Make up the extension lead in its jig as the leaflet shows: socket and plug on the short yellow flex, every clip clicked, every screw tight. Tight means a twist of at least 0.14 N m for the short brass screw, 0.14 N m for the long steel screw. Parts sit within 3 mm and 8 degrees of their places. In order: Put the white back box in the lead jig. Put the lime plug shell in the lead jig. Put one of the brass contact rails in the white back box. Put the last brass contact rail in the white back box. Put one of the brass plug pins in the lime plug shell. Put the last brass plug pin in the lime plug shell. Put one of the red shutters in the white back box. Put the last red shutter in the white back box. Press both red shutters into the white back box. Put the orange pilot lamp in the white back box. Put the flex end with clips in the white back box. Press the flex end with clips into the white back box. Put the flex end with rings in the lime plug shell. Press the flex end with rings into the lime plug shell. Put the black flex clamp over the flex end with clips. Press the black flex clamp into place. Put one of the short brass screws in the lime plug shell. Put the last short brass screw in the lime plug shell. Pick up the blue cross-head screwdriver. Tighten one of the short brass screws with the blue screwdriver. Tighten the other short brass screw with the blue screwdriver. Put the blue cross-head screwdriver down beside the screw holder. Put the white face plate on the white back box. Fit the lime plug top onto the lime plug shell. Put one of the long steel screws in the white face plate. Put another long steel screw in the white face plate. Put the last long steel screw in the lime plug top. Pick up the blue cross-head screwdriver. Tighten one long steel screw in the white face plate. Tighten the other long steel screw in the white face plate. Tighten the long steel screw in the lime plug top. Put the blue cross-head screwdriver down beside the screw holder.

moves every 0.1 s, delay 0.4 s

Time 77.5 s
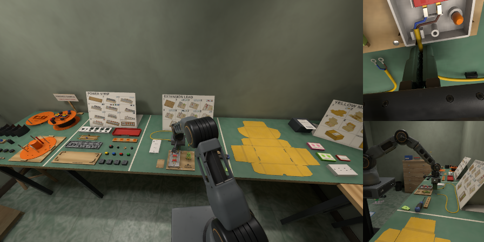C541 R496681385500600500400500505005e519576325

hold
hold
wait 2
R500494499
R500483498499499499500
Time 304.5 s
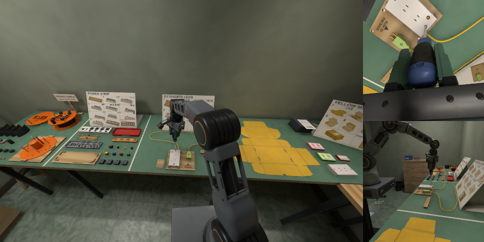C541 R491637375492599485412500548031e524557309

R501499501500441501500
R501499501500442500500
R501500501500442500500
R500500501500441500500
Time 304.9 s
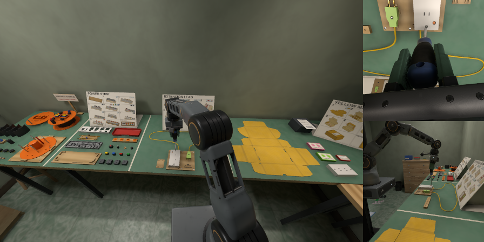C541 R491637376505598483403500474031e521559311

R500500501500441500500
R500500501500442500500
R499500501500442501500
R499500501500442501500
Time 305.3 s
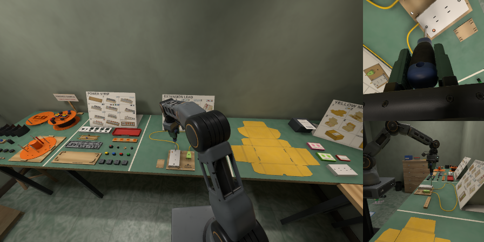C541 R491637376516598493458500409031e519558309

R499499501500441500500
R499499500500441500500
R499500500500441500500
R499501500500446500500
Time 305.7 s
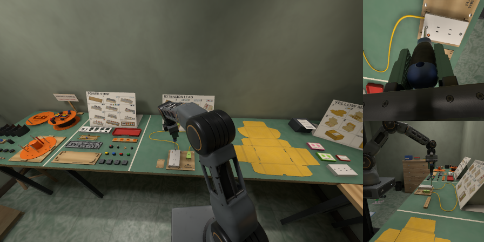C541 R491637377515599508543500410031e520555304

R500503500500466500500
R500506500500491500500
R501505500499523500500
R501505500499547500500
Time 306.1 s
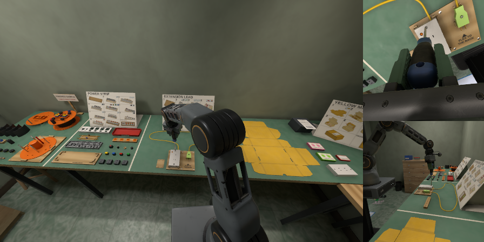C541 R490637377503598518599500484031e524551300

R501505500499558500500
R501505499500561500500
R501505499500562500500
R500505499500561500500
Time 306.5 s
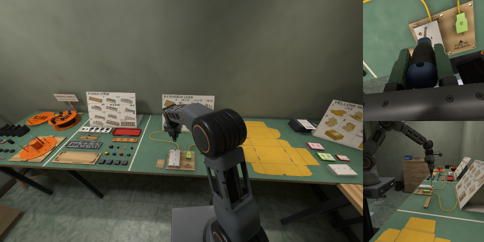C541 R491637377507598516592500461031e523551301

R500505499500561500500
R500505499500561501500
R500505499501562501500
R499505499501562500500
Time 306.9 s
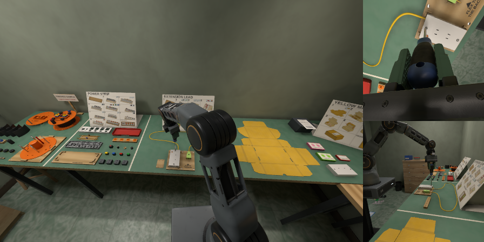C541 R491637377517598505528500404031e519555305

R499505500501561500500
R499505500501561501500
R499505500501561501500
R498505500501561500500
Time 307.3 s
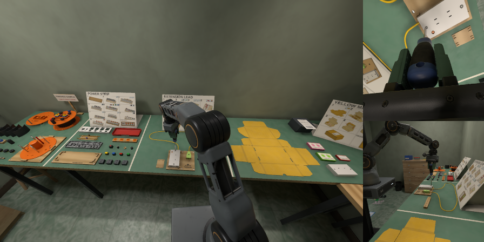C541 R491637376515598490442500418031e519559310

R498505501501562500500
R498505501501562500500
R499505501501561500500
R499503501501561499500
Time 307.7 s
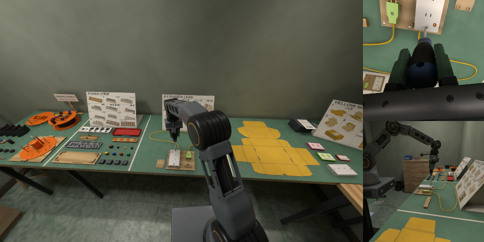C541 R491637376503598482402500483031e521560311

R499503501500561499500
R499503501500561499500
R499503501500561499500
R499503501500557499500
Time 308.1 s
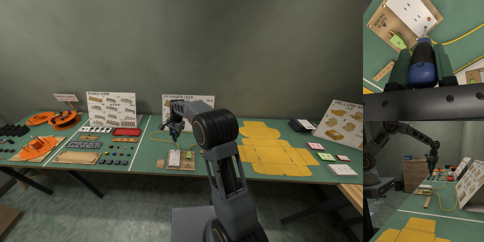C541 R490638376487598488433500574031e525556309

R500503501500536500500
R500503501500514500500
hold
hold
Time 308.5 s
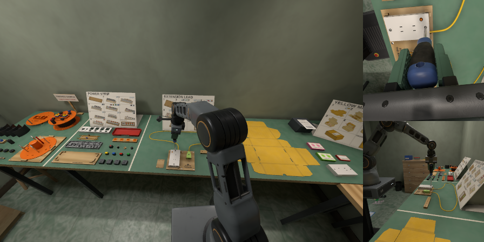C541 R490638376483599502514500599031e526552304

R500499500500494500500
R500496499500486500500
R500495499500468500500
R500497499500451500500
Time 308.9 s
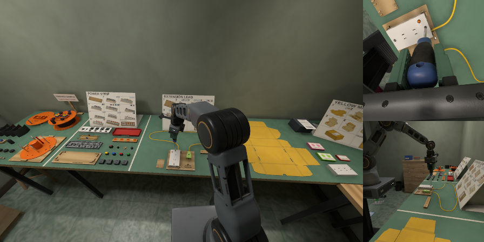C541 R490638376483598504526500597031e527552303

R501499500500443500500
R501500500500442501500
R501500499500441501500
R501500499500441500500
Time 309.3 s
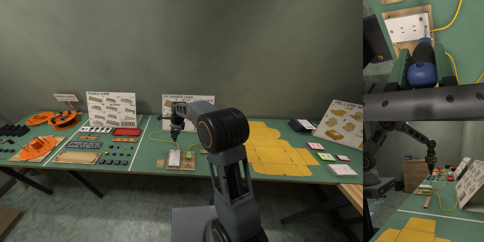C541 R490636376483599497481500598031e526553305

R501500500500441500500
R501500500500441500500
R501500500500442500500
R502500501500442500500
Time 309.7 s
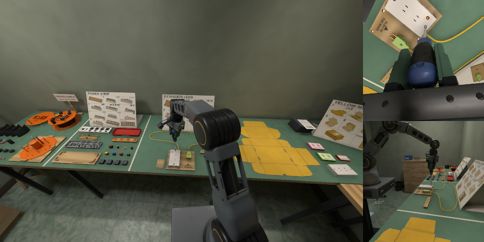C541 R490636376490598486418500557031e525556308

R502499501500441500500
R501499501500441500500
R500500501500442500500
R500500501500442500500
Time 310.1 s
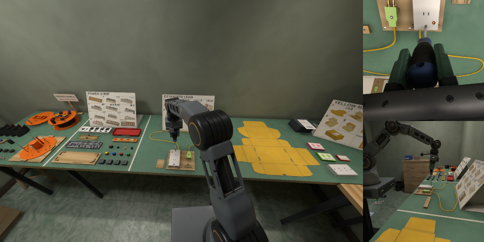C541 R491637376506599484407500464031e521559310

R500500502500442500500
R500500501499441500500
R499500501499441500500
R499500501500442501500
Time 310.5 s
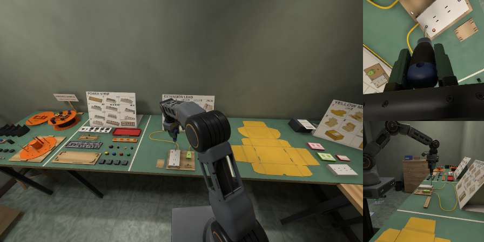C541 R491637376517598495468501405031e519557308

R499499501500442501500
R500499500500441500500
R499500500500441500500
R499501500500445500500
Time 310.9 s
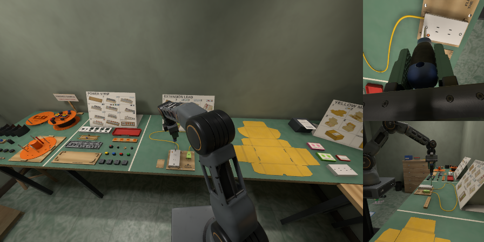C541 R491637377516598507543500410031e520555305

R500503500500466500500
R500506500500492500500
R500505500499523500500
R501505500499547500500
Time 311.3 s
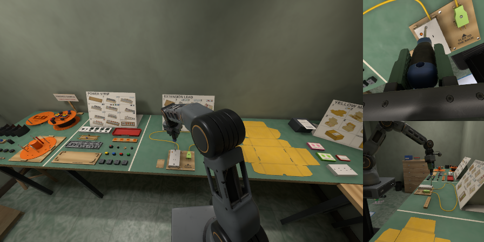C541 R490637377503598517599500484031e524551300

R501505500500558500500
R501505499500561500500
R501505499500561500500
R501505499500561500500
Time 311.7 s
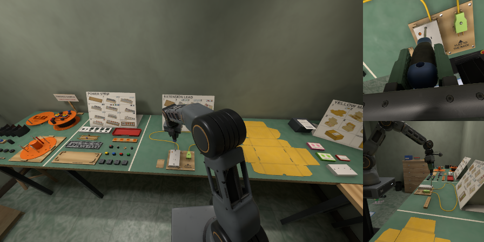C541 R491637377507598516592500461031e523552301

R501504499500561500500
R500504499500561500500
R500504499500561500500
R500504499501562500500
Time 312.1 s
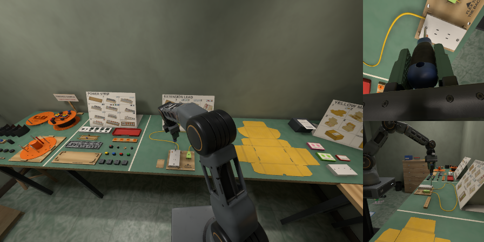C541 R491637377516598507538500408031e520554304

R499504499501562500500
R499504499501561500500
R499504500501561500500
R499504500501561500500
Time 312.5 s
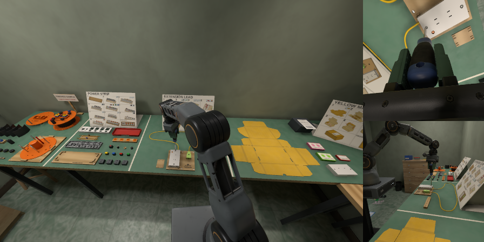C541 R491637376515598490442500418031e519559310

R498504501501561500500
R498504501501561500500
R498504501501561500500
R499502500501561499500
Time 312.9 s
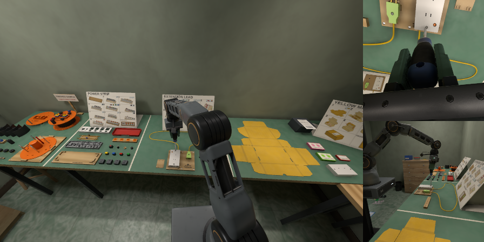C541 R491637376501598482400500494031e522559311

R499502501500561499500
R499502502500561500500
R499502502500560500500
R499502501500556499500
